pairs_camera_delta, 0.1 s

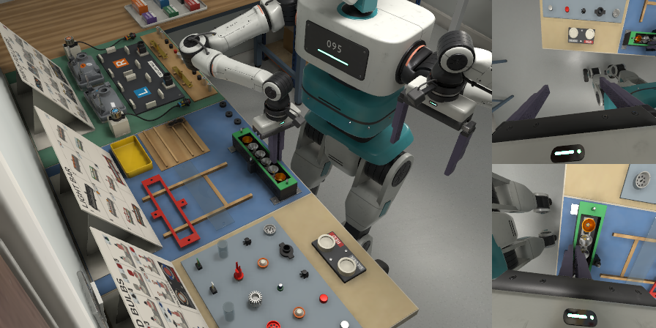R 88 -20 1439, 2 70 72, -86 38 -34, 6. L 390 -26 1080, 2 70 72, -68 -52 52, 128. Base. Camera 1908, -2 -70 -72

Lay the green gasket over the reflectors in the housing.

R: position x=+0 y=+0 z=+0 rotation rx=+0.0 ry=+0.0 rz=+0.0 grip=+15 | L: position x=+0 y=+0 z=+0 | base forward=+0 left=+0 turn_left=+0.0
